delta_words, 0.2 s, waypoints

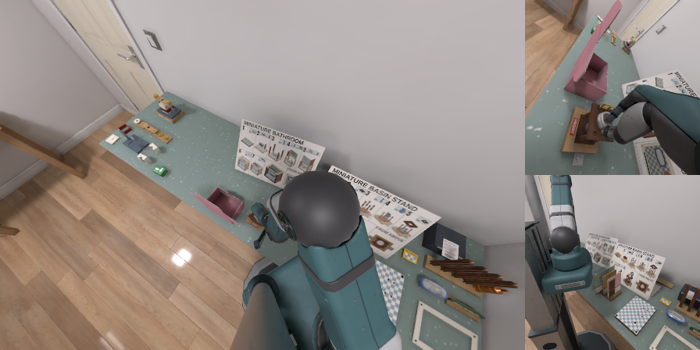R -12 780 199, 4 100 5, -54 -2 84, 2, tips 15 34 124, 16 59 125, 7 44 69. Base. Head 61 62. Camera 900, 0 89 46, 100 0 0

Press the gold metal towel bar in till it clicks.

R left 9 up 17 away 8 tipnear 1 ccw 1 open 1t500500500i499500500m500500501
